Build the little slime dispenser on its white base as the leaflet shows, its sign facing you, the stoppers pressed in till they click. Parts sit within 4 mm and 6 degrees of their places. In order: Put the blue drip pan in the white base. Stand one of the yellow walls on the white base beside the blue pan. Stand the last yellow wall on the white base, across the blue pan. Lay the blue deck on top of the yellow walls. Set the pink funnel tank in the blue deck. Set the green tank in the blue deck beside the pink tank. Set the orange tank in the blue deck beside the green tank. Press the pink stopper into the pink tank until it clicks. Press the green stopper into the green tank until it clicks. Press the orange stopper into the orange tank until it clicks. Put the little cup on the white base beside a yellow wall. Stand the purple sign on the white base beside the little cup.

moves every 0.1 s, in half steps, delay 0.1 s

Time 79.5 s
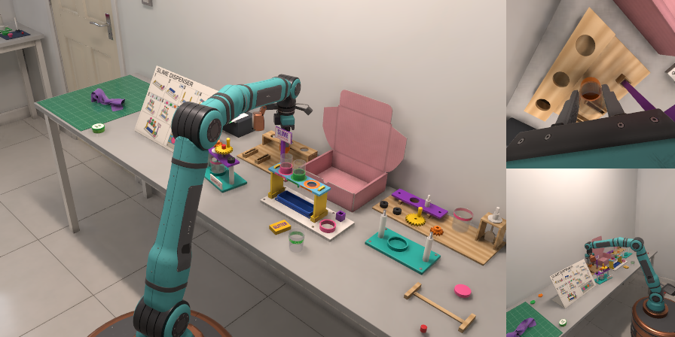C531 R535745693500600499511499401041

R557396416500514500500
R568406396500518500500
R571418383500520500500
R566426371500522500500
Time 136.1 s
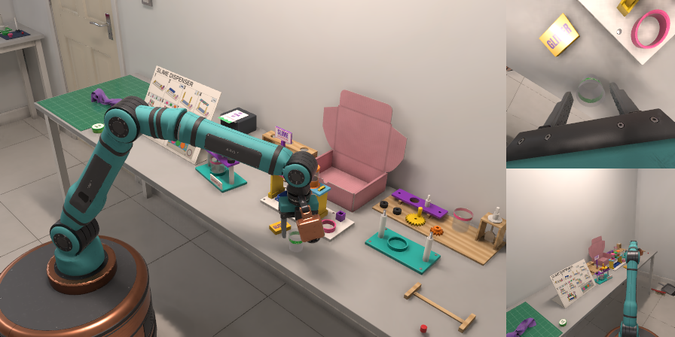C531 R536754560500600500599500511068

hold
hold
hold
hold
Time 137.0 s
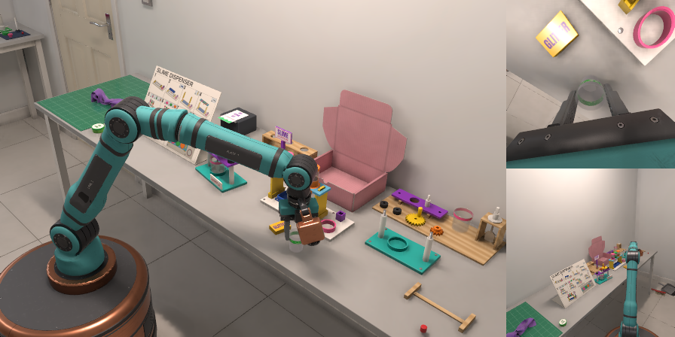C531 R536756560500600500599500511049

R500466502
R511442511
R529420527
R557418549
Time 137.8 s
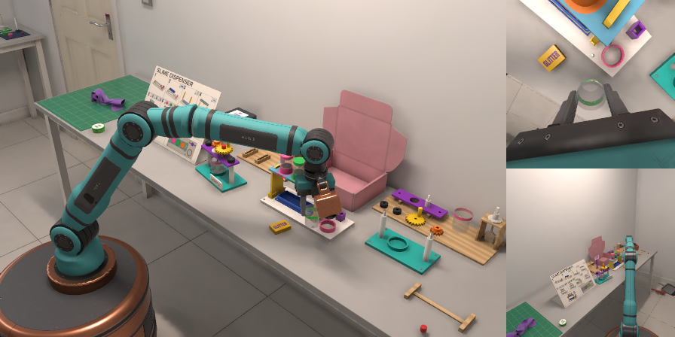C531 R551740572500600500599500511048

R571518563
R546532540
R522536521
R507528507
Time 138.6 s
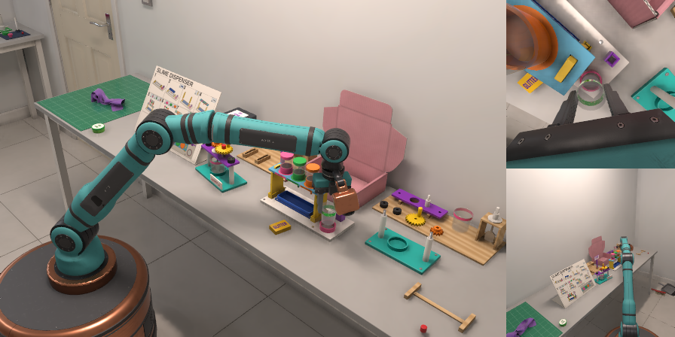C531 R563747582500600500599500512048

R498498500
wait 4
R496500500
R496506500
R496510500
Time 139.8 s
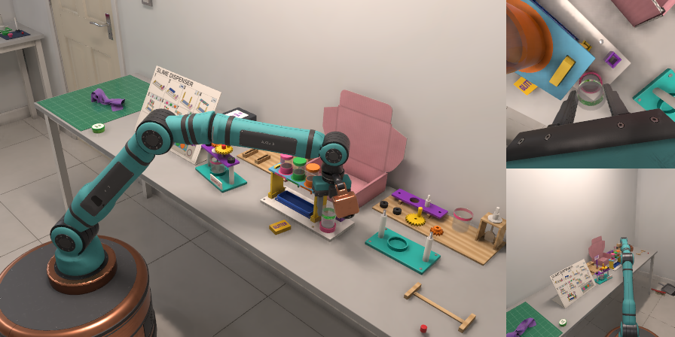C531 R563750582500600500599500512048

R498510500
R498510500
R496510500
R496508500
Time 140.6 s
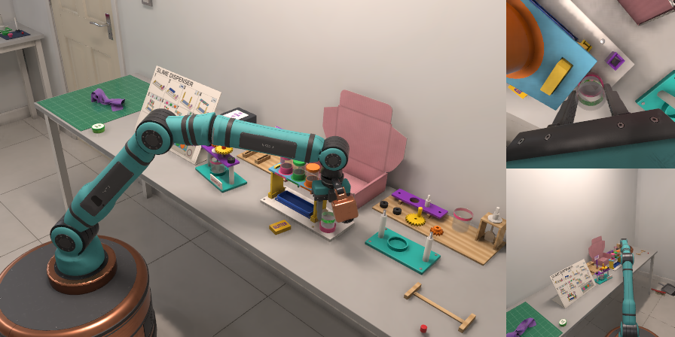C531 R563753582500600500599500512048

R498500500502500500514
hold
hold
hold
hold
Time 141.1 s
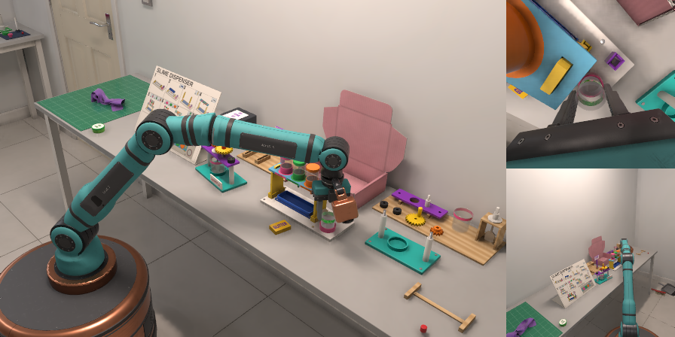C531 R563753582500600501599500512048

hold
hold
R496494500
R498492500
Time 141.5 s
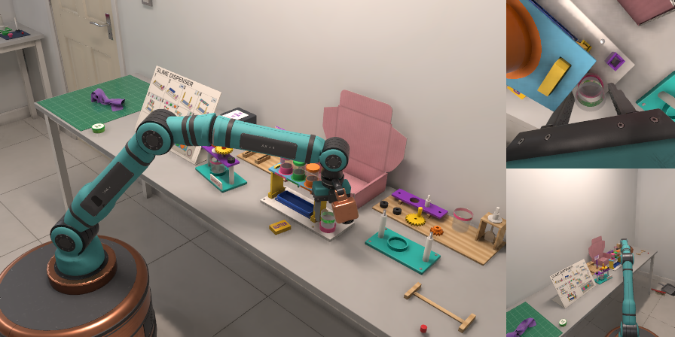C531 R563754582500600501599500512062

R498476500
R498454500
R496420502
R495390505498498498500
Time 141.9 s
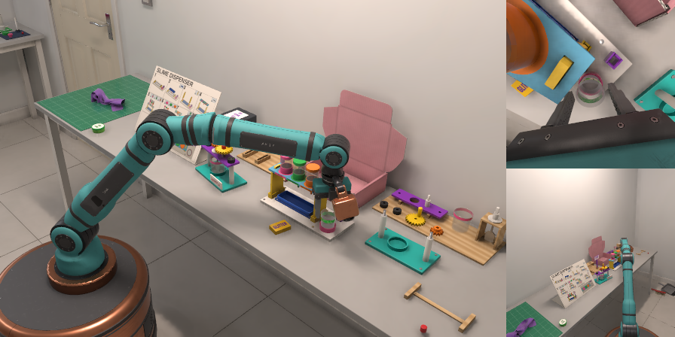C531 R563750582500600501599500512062

R492364515
R487348527498494500500
R480346548496490499500
R472356571494484499463
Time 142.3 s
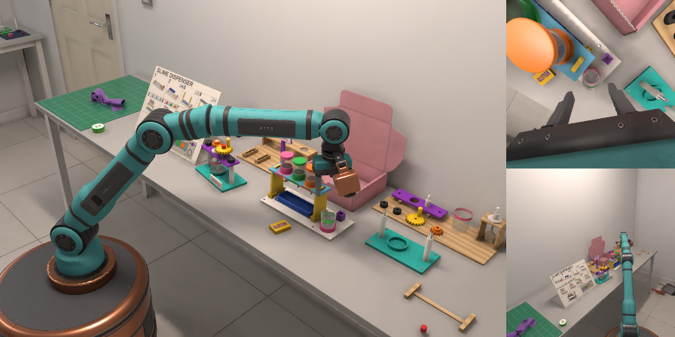C531 R562729584500600500599500514062

R462380602492480499500
R454406624490476498500
R448436640488472498500
R444462649489468495500
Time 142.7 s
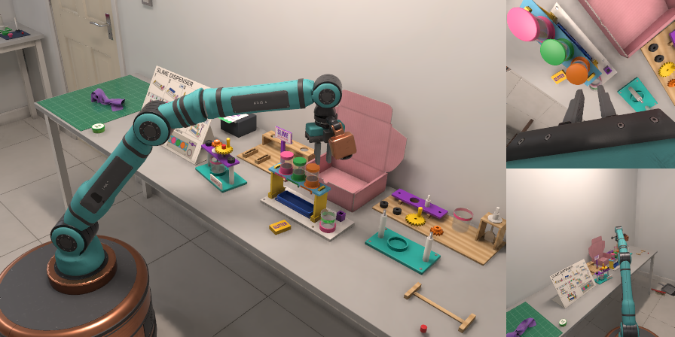C531 R557710601501600495597500525025

R444476652489468495500
R443484656489468494500
R444484656489468495500
R444486657489468495500
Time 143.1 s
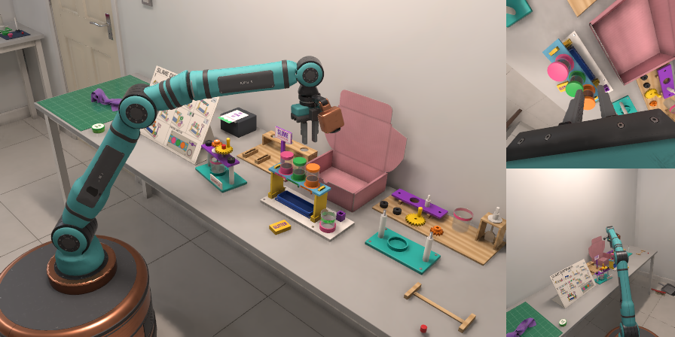C531 R548706625505599489591500542025

R444486656490468493500
R444488655491468492500
R446494652491468492500
R448504646490470493500
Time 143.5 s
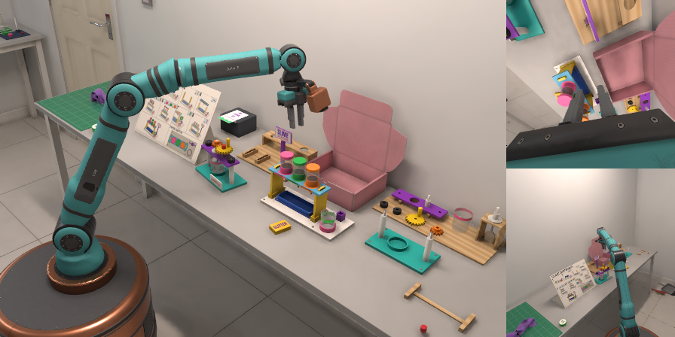C531 R540705651511598484582500558025

R457520623492474494500
R466532596494480495500
R478538559
R486536532500494497500
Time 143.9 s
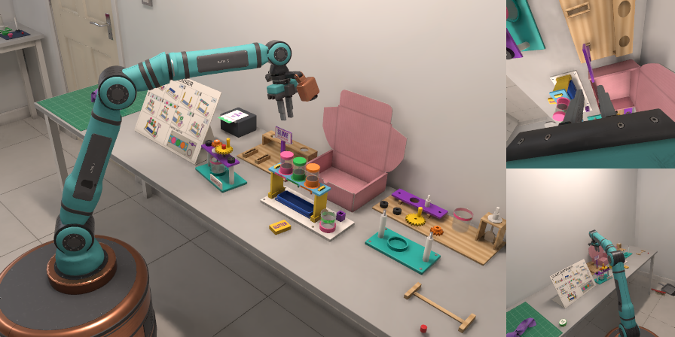C531 R533709670517597481573500569025

R492528512
R497518503
R497508500
hold
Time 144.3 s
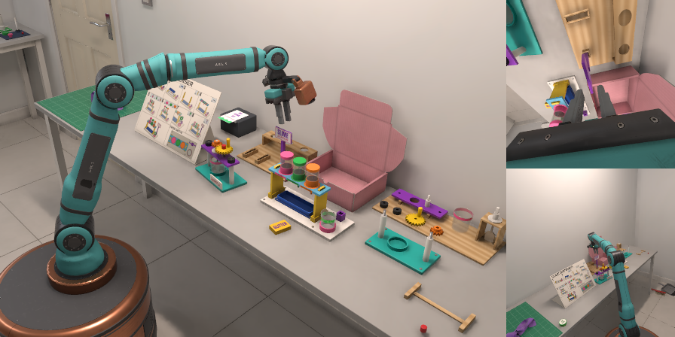C531 R532713673518597482571500570025

hold
hold
R494516500500502503500
R491538502502502506500
R491560502
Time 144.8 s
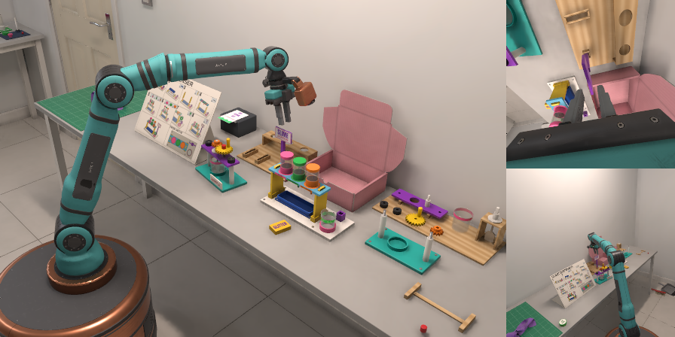C531 R532715673518597482572500570025

R493568501
R494560500
R496546498
R497528500
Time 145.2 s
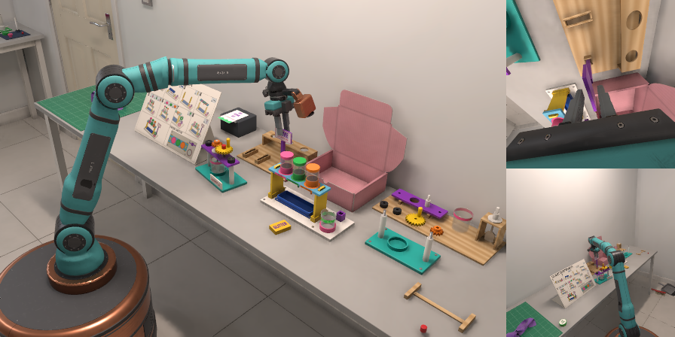C531 R532726673516597483572501569025

R497516500
hold
hold
hold
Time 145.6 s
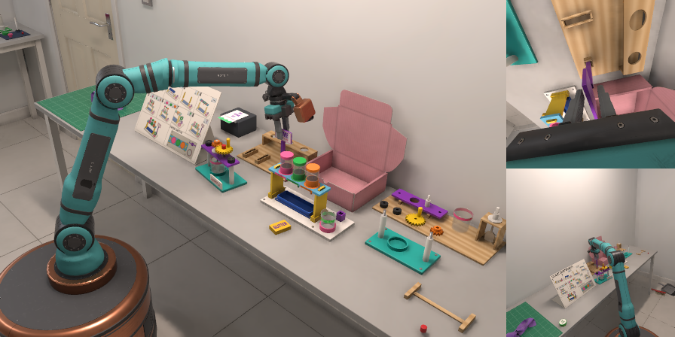C531 R532729673516597483572501569025

hold
R497498500500500500475
hold
hold
hold
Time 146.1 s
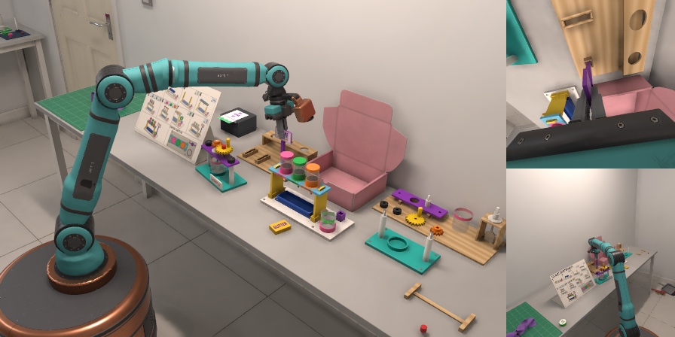C531 R532729673516597483572501569005

R497486500
R497466500
R497438500
R499410499
R505386487
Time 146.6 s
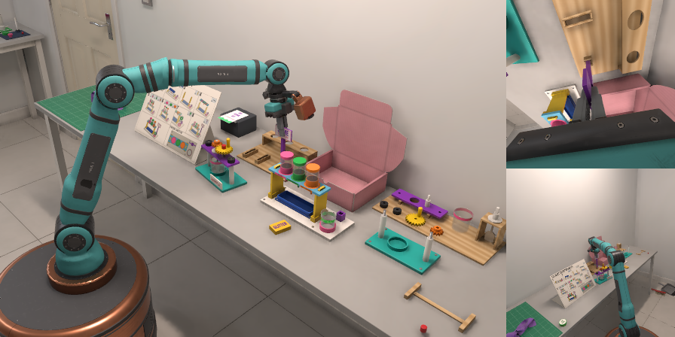C531 R532725673516597483572501569005

R514368468
R529372440
R545394410
R561430384
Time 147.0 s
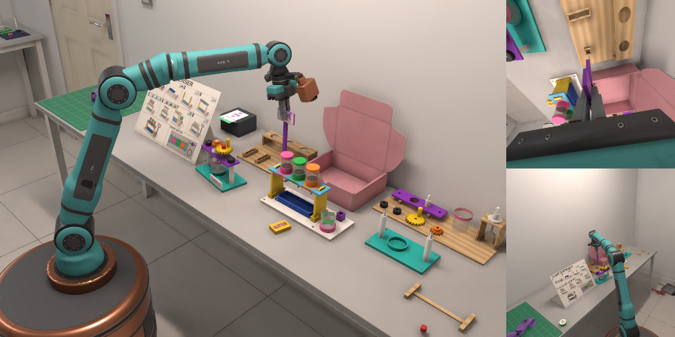C531 R534706669516597483572501569005

R572468366499500499500
R578498355
R578514349
R579522349497500497500
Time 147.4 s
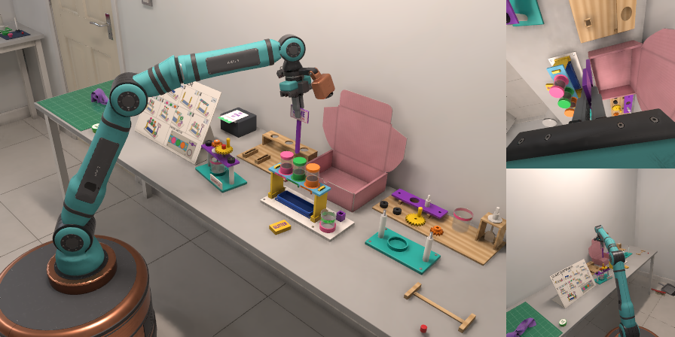C531 R545698649516597483572501569005

R579524349
R580526351
R579526349497498497500
R577532353
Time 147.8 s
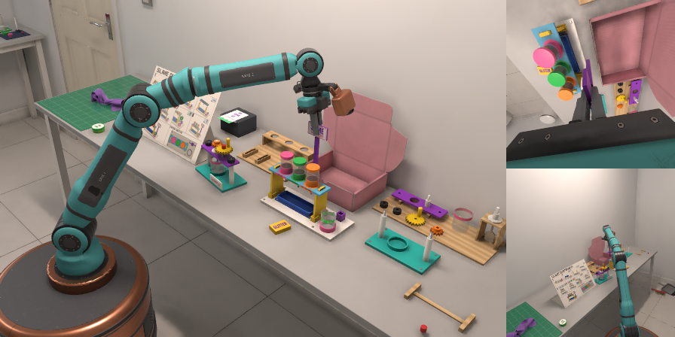C531 R558702625516597482572500569005

R573538358
R563546376
R551554401
R533552435500500497500
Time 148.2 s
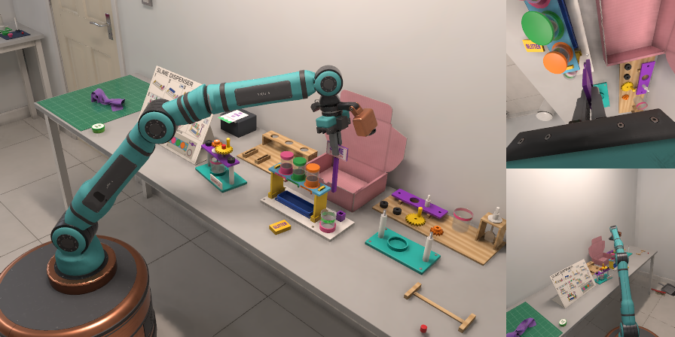C531 R571709602517597482571500570005

R516546464
R505534485
R499522496
R499512499
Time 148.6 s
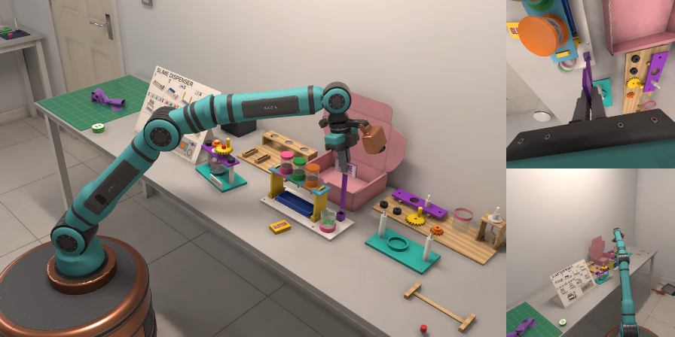C531 R576717593518597482571500570005

hold
R497500500
hold
hold
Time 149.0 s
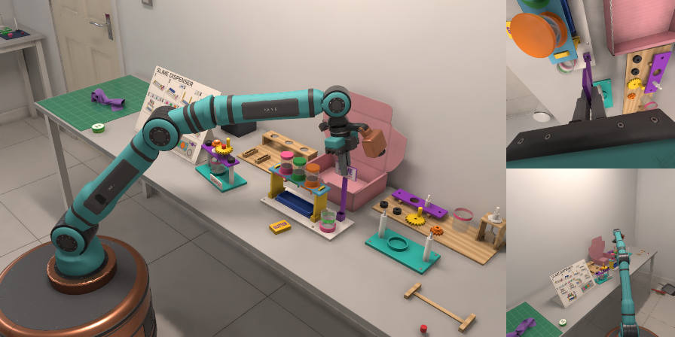C531 R576719593518597482571500570005

hold
R496500501501500501500
R494506502503500503500
R494510502
R496510501503500503500
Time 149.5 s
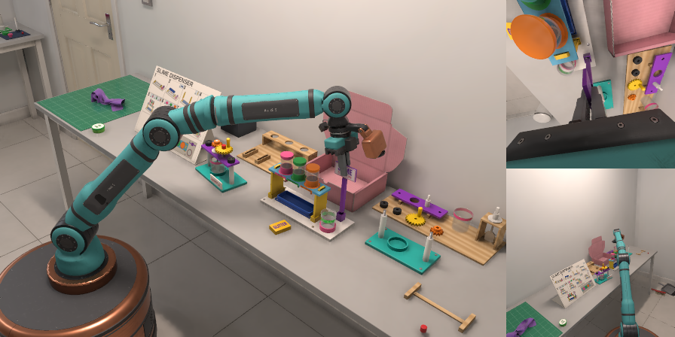C531 R576720593517597483571500570005

R496508501
R497508500
R497510500
R497510500
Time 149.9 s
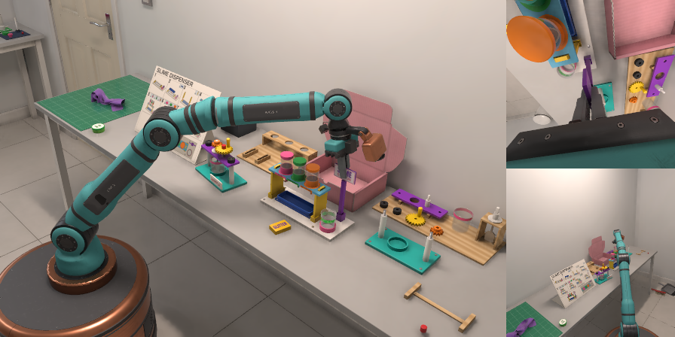C531 R575722593516597483571500570005

R496510501
R496510501
R496510501
R497510500
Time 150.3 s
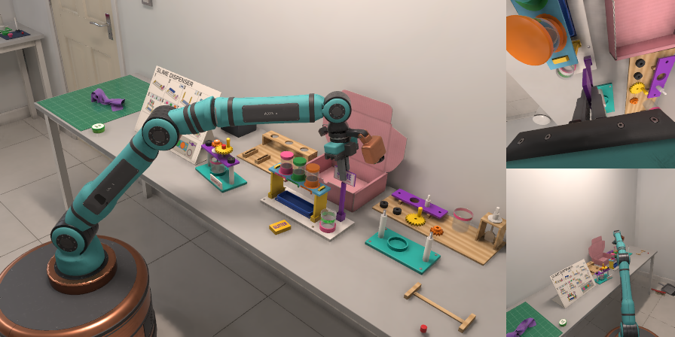C531 R575724593517597483571500570005

R497510500
R497510500
R496510501
R496508501
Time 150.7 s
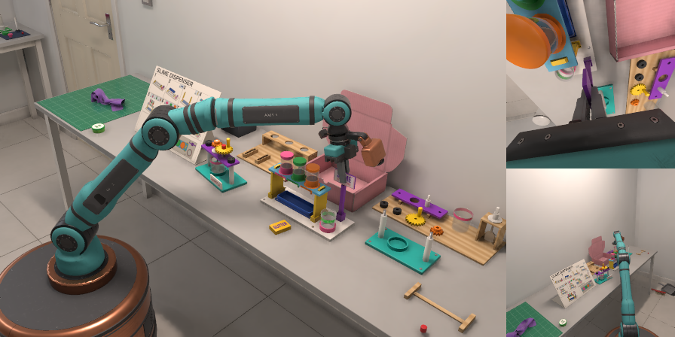C531 R575727593516597483571500570005

R496506501
hold
hold
hold
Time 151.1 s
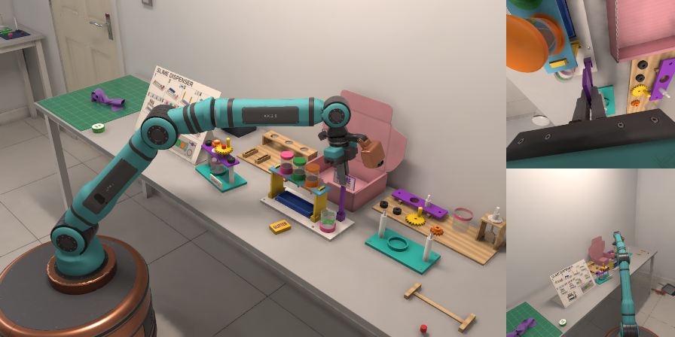C531 R575728593517597483571500570005

R497498500500500500513
R497496500
hold
hold
hold
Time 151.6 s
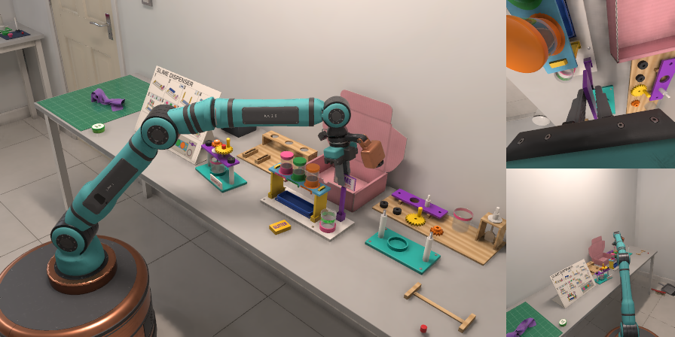C531 R575728594517597483571500570018

hold
R497492500
R497474500
R497452500
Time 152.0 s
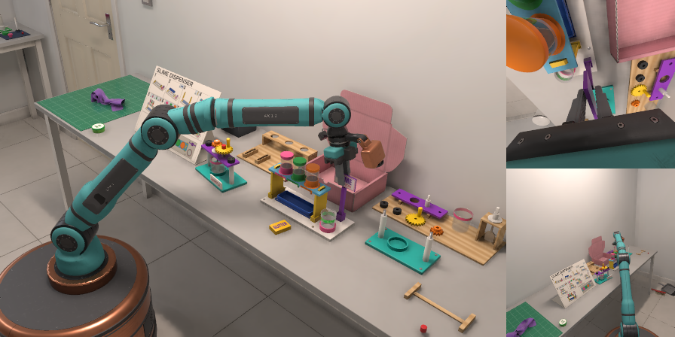C531 R575728593517597483571500570018

R497426500
R492408497501500501500
R475388482503500503500
R455376462504500504500
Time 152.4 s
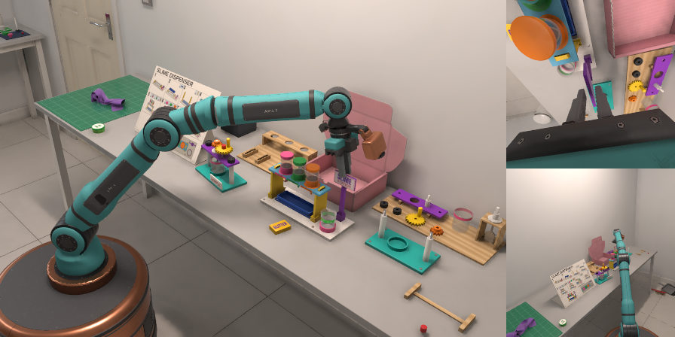C531 R575719593516597483571500570018

R428386435507500507500
R408412416511500509500
R394456404512500510500
R388492399512500510540
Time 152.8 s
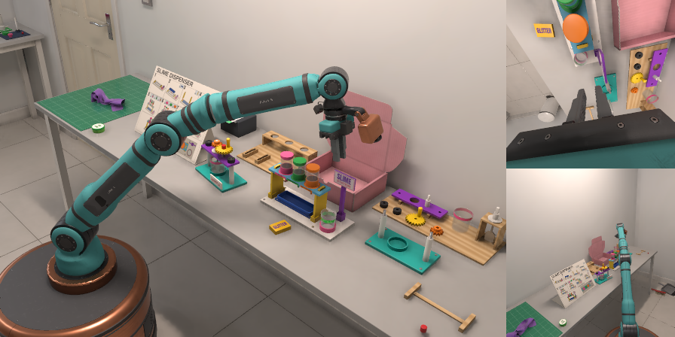C531 R566701585513598487571500570018

R397518410510500510540
R414528427508500509540
R438528446507500507520
R455522462
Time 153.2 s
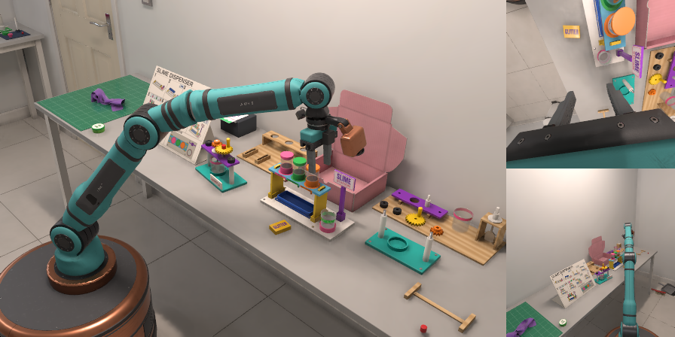C531 R550702570508599493571500570066

R471514475503500503500
R482508487
hold
hold
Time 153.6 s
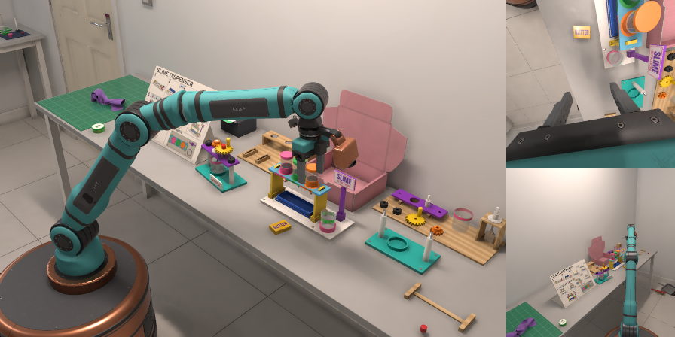C531 R545705565505600495571500570070

hold
hold
hold
hold
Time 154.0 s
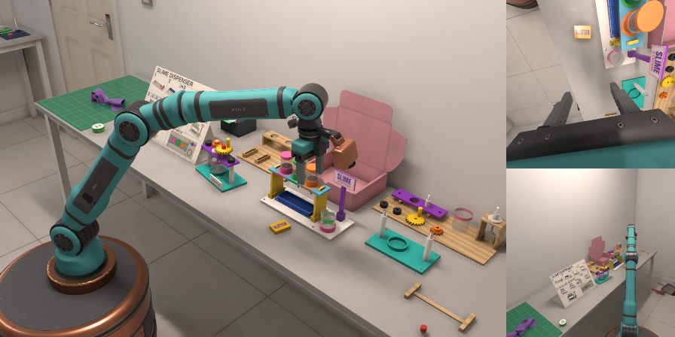C531 R544705565505600495571500570070

hold
hold
hold
hold
